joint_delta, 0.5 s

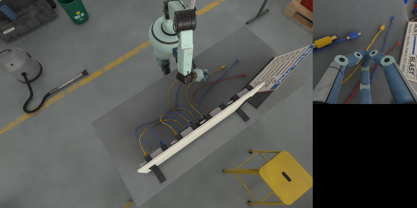R joints 26 47 111 -123 -62 78, 404 -5 892, 3 79 -61, 89 26 38, 0, tips 0 -7 148, 5 3 147, -6 5 147. Torso joints 314. Base. Camera 835 -601 2083, -35 14 -93, 55 83 -8

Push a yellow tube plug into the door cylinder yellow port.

R500500500500500500532t500483498i516509499m485508499 B500500500
